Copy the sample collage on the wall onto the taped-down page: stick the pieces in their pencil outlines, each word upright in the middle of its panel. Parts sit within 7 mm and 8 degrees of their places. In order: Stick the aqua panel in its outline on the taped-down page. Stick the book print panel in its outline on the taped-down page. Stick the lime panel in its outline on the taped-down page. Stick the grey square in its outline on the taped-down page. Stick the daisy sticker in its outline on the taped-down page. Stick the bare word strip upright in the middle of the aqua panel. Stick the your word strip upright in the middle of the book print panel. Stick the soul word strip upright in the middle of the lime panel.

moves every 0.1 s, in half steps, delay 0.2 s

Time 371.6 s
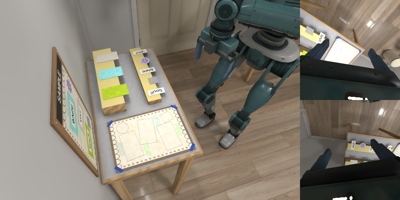C553 R512603489500600500561501421110e547579548 L553617374500600500562500421110e620564341

hold
B504501502
B514502506
B527504512
B540506517
B550509522
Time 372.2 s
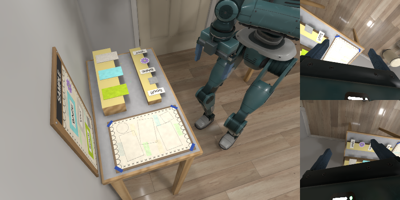C553 R508602483499600500562501422110e541579542 L551617368500600500563500422110e618564337

B557510525
B560511526
B561511527
B558510526
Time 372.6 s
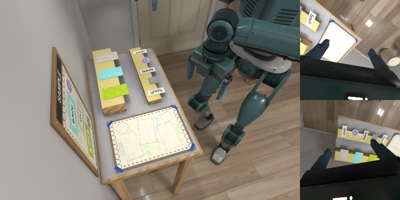C553 R490603455500600500568501426110e519579516 L541617343500600500568500427110e611564317

B552509523
B543507519
B532505514
B519503508
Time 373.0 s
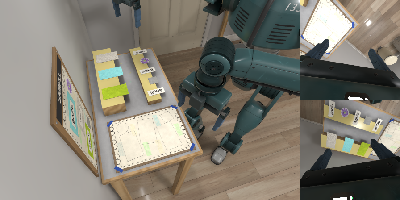C553 R474603426500600501573501431110e499579489 L533617318500600500573500432110e605564298

hold
hold
R498512504500504500469 L511498498 B500500500
R488530500500508500500 L517500490
